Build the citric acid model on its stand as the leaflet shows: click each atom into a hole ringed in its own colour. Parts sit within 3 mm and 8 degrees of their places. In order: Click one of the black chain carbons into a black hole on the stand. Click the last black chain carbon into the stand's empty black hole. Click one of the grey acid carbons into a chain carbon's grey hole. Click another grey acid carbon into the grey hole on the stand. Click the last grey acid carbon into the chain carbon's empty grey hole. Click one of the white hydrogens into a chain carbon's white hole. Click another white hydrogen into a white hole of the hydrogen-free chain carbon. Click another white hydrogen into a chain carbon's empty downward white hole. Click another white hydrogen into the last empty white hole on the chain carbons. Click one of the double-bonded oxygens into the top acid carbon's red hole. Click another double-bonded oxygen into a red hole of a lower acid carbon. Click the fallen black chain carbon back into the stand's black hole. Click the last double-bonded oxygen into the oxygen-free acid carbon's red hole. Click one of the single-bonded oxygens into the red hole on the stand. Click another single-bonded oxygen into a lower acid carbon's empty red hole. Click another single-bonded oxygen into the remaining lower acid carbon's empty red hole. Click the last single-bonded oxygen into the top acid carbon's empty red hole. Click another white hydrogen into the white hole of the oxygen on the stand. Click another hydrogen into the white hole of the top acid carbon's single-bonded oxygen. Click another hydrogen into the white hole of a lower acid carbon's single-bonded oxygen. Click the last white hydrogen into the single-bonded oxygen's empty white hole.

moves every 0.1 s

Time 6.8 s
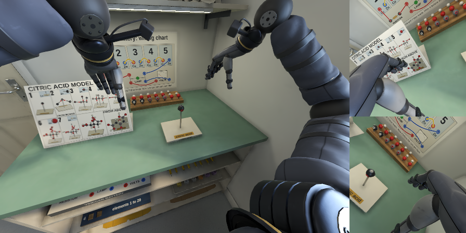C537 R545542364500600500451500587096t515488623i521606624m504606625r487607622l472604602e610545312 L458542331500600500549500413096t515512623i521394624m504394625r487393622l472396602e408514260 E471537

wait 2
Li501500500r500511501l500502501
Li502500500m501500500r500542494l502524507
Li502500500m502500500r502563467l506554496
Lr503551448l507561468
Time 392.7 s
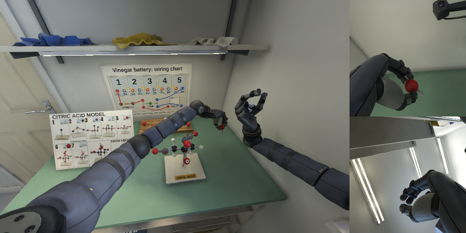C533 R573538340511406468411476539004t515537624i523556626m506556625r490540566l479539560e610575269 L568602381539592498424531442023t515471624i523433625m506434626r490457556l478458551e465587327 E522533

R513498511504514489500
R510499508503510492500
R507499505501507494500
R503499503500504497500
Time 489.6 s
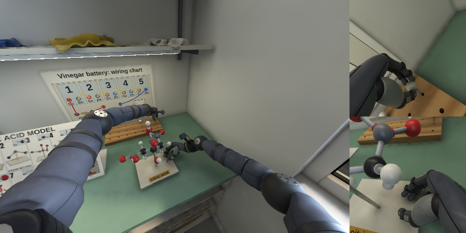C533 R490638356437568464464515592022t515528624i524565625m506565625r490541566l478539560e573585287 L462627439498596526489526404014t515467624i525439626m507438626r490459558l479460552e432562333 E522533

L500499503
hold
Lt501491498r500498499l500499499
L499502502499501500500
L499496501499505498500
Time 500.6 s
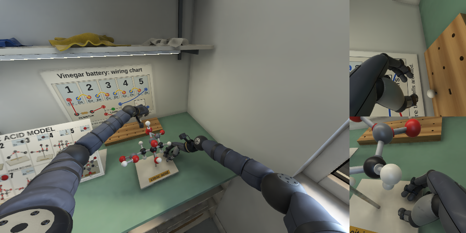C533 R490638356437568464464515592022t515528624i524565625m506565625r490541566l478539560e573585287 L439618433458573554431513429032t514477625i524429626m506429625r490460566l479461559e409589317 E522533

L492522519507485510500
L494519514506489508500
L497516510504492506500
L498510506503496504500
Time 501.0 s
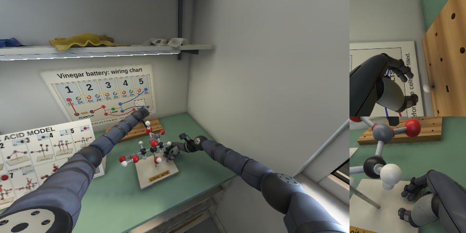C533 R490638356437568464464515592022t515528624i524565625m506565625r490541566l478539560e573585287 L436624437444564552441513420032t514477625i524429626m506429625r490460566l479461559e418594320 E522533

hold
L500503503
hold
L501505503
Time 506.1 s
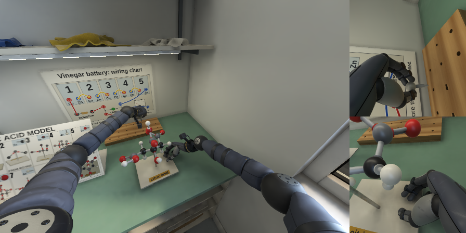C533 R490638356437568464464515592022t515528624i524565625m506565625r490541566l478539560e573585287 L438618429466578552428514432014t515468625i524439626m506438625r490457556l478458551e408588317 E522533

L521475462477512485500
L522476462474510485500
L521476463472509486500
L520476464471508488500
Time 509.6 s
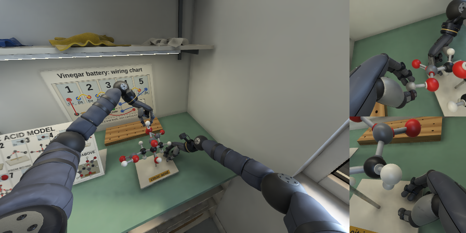C533 R490638356437568464464515592022t515528624i524565625m506565625r490541566l478539560e573585287 L462596379505592462415484450014t515468625i524439626m506438625r490457556l478458551e408576321 E522533

Rm497518506
hold
Lt502488496i499506498m500505497
L501503501500501500500t503480493i498510497m500509496l501500501
L501504499t504474489i498513495m499512494
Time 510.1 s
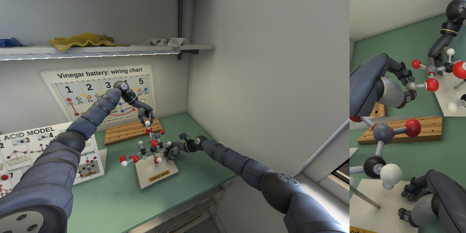C533 R490638356437568464464515592022t515528624i524565625m506565625r490541566l478539560e573585287 L462596379505592462415484450013t515467624i524439626m506438625r490457556l478458551e408576321 E522533

L501505498500501500500
L502506497t504475490i498514495l500500499
Rm497519507
L502505499i497512496m501513495
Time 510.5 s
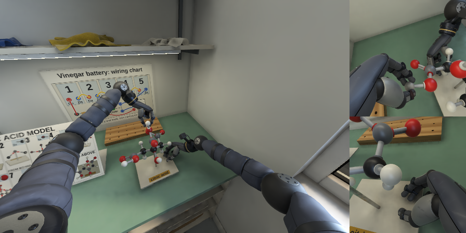C533 R490638356437568464464515592022t515528624i524565625m506564624r490541566l478539560e573585287 L463597378505593463414485451011t514466624i524441625m505438625r490457556l478458551e407577320 E522533

hold
hold
L501504501
L500503502
L499502504
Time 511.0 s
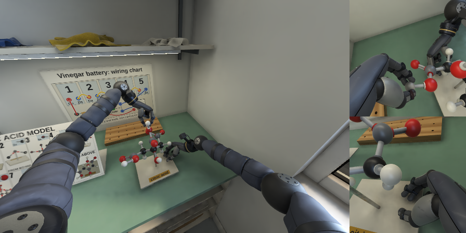C533 R490638356437568464464515592022t515528624i524565625m506565624r490541566l478539560e573585287 L463596378505593463414485451011t514466624i524441625m506438625r490457556l478458551e407577320 E522533

L499502505
L499502505
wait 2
L499502503t502487496i499506498m500507497
Lt499500500i500501500m500501500
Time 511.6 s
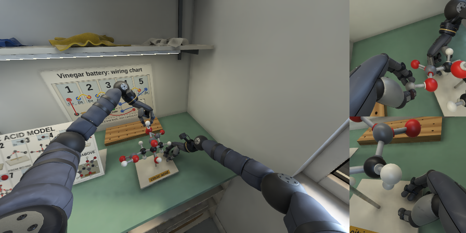C533 R490638356437568464464515592022t515528624i524565625m506565625r490541566l478539560e573585287 L462596379505593462414485451012t515466624i524441625m506438625r490457556l478458551e408576321 E522533

L499503503t500501500i500498500m500499500
Lt500502500i499497500m500497500
Lt500503500i499496500m500496500
Lt500508500i500492500m500492500r500501502l500501501
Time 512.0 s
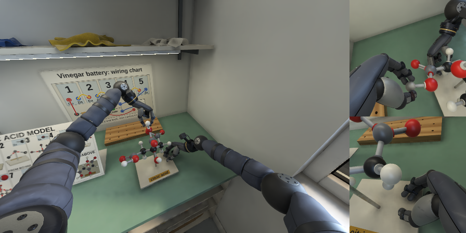C533 R490638356437568464464515592022t515528624i524565625m506565625r490541566l478539560e573585287 L462596379505593462414485451017t515469624i524438626m506436625r490457556l478458551e408577321 E522533

Li500492499m500494500r500500504l501503503
L500502503t500504500i500495500m500498500r500501504l500501504
Li500499500l500501503
R500514497498499498500 L500497505r500503504l500499504
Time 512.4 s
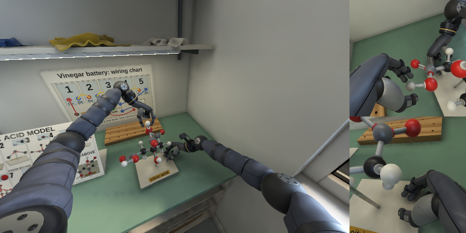C533 R490638356437568464464515592022t515528624i524565625m506565625r490541566l478539560e573585287 L462597379505593462414484451030t515475624i524430626m506430625r490458560l478460555e408577321 E522533

R500505499499499499500 L499489509r500502504l501501504
R500496500500499500500 L497485512501499500500l501501504
R502489501 L494489514502498499500r500500502
R512484501t500492500i500508500m498520500 L483499515504497499500t500508500i500493500m500493500r500500502
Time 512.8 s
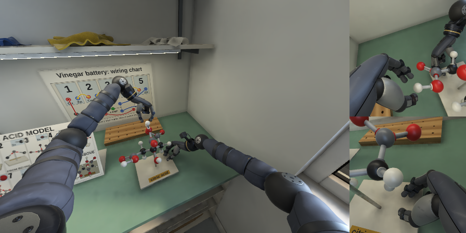C533 R491635355437569464463515592030t515528624i524565625m504580631r490541566l478539560e576583286 L461591382506593464415486450030t515475624i524431626m506431625r490460565l479461559e410573322 E522533

R527481501500499501500t500488500i500512500m501506496 L468511516505496499500
R541482500t500490500m503495495e529490493 L457514513503497500500m500494500
R547485499m503490496 L452511507500500501500
R546489499499500500500m502492498 L454504502498502501500
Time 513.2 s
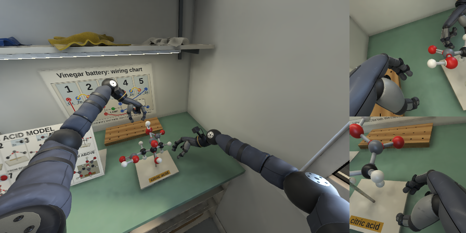C533 R504629355437568463462514592047t515518624i524576625m505583627r490541566l478539560e587579283 L447595387508594468417488446044t514483624i524424626m506424625r490460566l479461559e406573319 E522533

R539492499 L461498500497503501500
R529494499500500500500m500498500 L469494499497503501500
R519496499 L478494498497503501500
R511498500 L486496499
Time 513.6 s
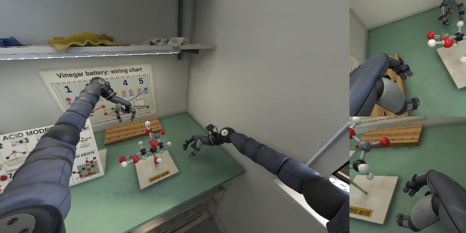C533 R520625355437568463463515592045t515517624i524577625m506577625r490541566l478539560e595579279 L430594387505593463414485450045t514483624i524424626m506423625r490460566l479461559e406568320 E522533

R504500500
L499500500
hold
hold
hold
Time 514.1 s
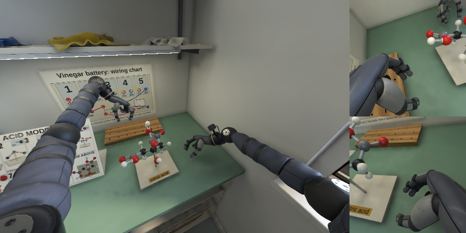C533 R521625355437568463463515592045t515517624i524577625m506577625r490541566l478539560e595579279 L429594387505593463414484451045t514483624i524424626m506423625r490460566l479461559e407567321 E522533

hold
L500499498
L500498497
hold
L501500499
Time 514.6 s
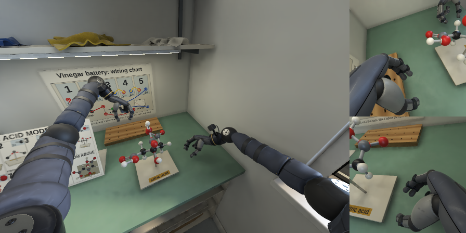C533 R521625355437568463463515592045t515517624i524577625m506577625r490541566l478539560e595579279 L429593386505593463414484451045t514483624i524424626m506423625r490460566l479461559e406568320 E522533

hold
hold
hold
hold
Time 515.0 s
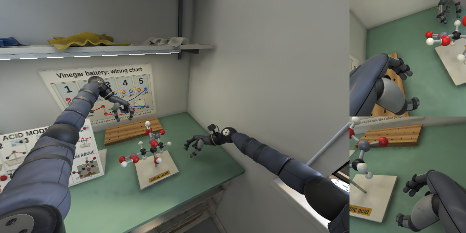C533 R521625355437568463463515592045t515517624i524577625m506577625r490541566l478539560e595579279 L429593386505593463414484451045t514483624i524424626m506423625r490460566l479461559e406568320 E522533

hold
hold
hold
hold
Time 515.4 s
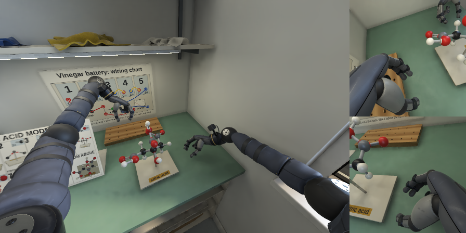C533 R521625355437568463463515592045t515517624i524577625m506577625r490541566l478539560e595579279 L429593386505593463414484451045t514483624i524424626m506423625r490460566l479461559e406568320 E522533

done
